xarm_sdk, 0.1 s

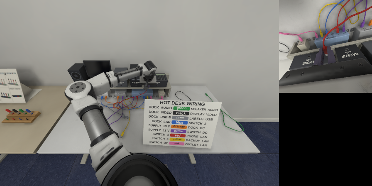R 825 -58 181, 38 0 -93, 0 100 0, 13. Base. Head 0 43. Camera 253 0 647, 73 0 -68, 0 -100 0
arm.set_servo_cartesian([824.8, -58.0, 180.6, 180.0, 22.1, -179.9])
arm.set_gripper_position(101)
base.move(0.0, 0.0, 0.0)
head.move(-0.1, 43.0)

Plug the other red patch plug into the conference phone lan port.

arm.set_servo_cartesian([831.5, -84.9, 179.1, 180.0, 22.1, -179.9])
arm.set_gripper_position(0)
